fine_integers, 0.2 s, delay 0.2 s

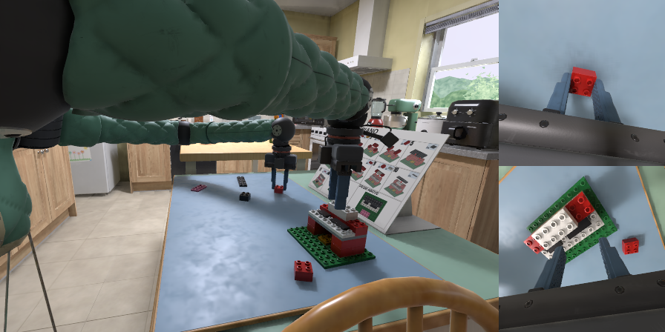R 893 156 130, 0 0 -100, 2 -100 0, 48. L 775 513 38, 0 0 -100, 99 -16 0, 31. Camera 761 -355 309, -11 97 -22, 99 12 3
89330,15641,13011,31378,365,74,4752,77524,51346,3767,23886,20403,-4,3051

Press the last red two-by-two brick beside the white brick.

87839,13442,12355,31069,-4413,3,4752,79254,47509,7155,23159,21266,84,2072
